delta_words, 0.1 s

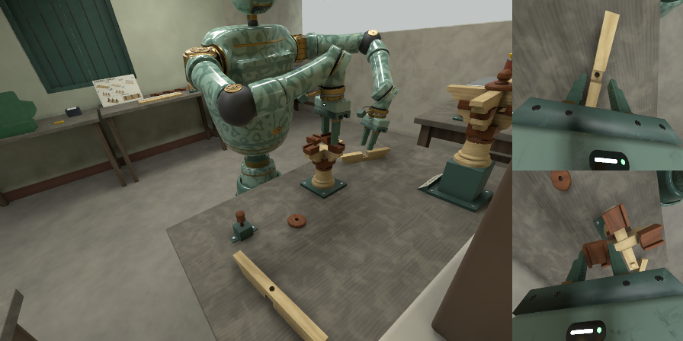R 194 293 666, -1 100 -1, -32 1 95, 37. L 413 439 891, -21 98 -3, -14 0 99, 40. Base. Camera 510, -6 50 87, 99 11 0

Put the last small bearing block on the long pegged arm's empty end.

R right 27 up 5 away 44 tipaway 1 ccw 7 close 37 L right 0 B500500500
